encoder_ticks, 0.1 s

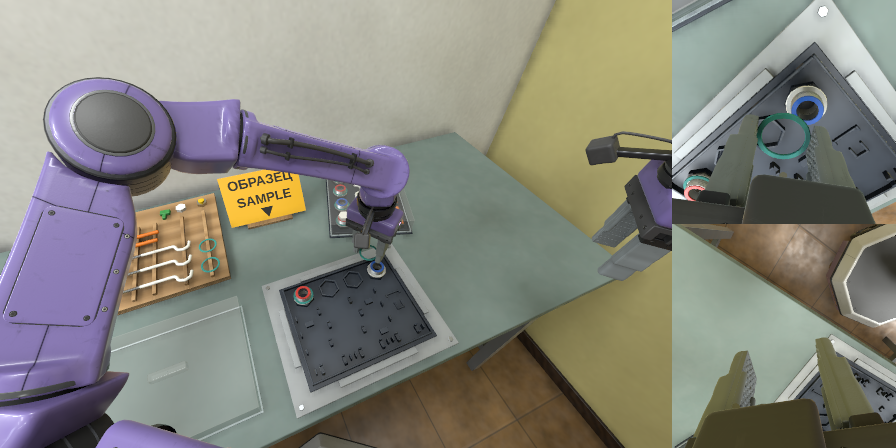R joints 151 60 49 108 80 119 -80, 440 -300 1110, 0 0 -100, -98 20 0, 50. L joints 123 10 51 89 -31 -76 61, 506 29 935, -1 1 -100, -31 -95 0, 41. Torso joints 719. Base. Camera 127 16 1433, 65 15 -74, 22 -98 0
3766,2730,2604,3274,2954,3397,1140,50,3447,2167,2626,3058,1693,1187,2741,41,719,0,0,2048

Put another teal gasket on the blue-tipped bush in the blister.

3766,2730,2605,3275,2955,3397,1141,50,3401,2125,2623,3034,1657,1233,2741,38,719,0,0,2048
